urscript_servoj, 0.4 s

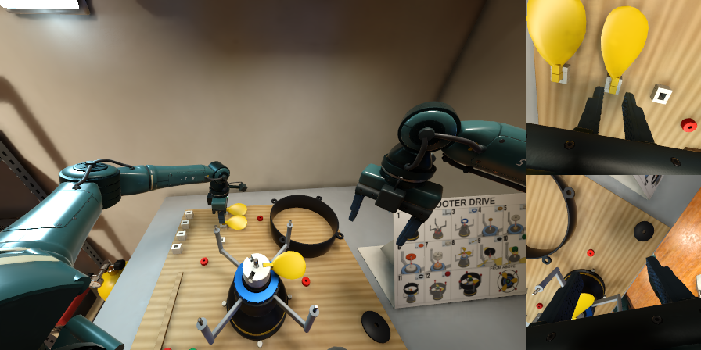R joints 97 32 -81 103 -81 101 95, 430 -100 294, 0 0 -100, -39 -92 0, 80. L joints 81 50 -100 76 -93 74 -37, 516 356 65, -3 5 -100, -90 -44 1, 24. Torso joints 430. Base. Camera 113 32 579, 79 30 -54, 35 -94 0
servoj([1.6987, 0.5512, -1.4212, 1.7951, -1.4175, 1.7560, 1.6649]) # right
rq_move(69) # right
servoj([1.4089, 0.8805, -1.7509, 1.3308, -1.6292, 1.2988, -0.6422]) # left
rq_move(198) # left
set_torso([0.430])
set_base([0.000, 0.000, 0.0000])

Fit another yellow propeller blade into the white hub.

servoj([1.4076, 0.8784, -1.7506, 1.3317, -1.6335, 1.2922, -0.6383]) # left
set_base([0.000, 0.000, 0.0001])
